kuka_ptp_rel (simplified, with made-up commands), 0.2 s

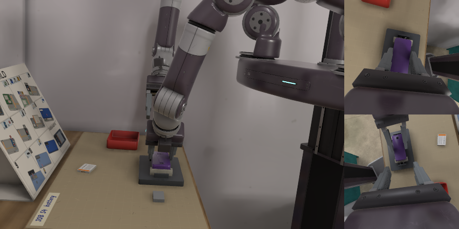R joints 39 31 42 103 66 38 7, 338 -254 153, 21 56 -80, 94 -34 0, 61. L joints -30 59 34 69 80 40 27, 370 -150 67, -21 -61 -77, -94 33 -1, 47. Torso joints 845. Base. Camera 761 760 391, -41 -89 -21, -91 40 8

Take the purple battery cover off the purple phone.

R: PTP_REL {A1 0.04, A2 -0.11, A3 0.09, A4 0.09, A5 0.08, A6 -0.03, A7 -0.15}
L: PTP_REL {A1 -0.01, A2 -0.88, A3 0.14, A4 0.69, A5 0.00, A6 -0.01, A7 0.02}
L: GRIP(36.6)
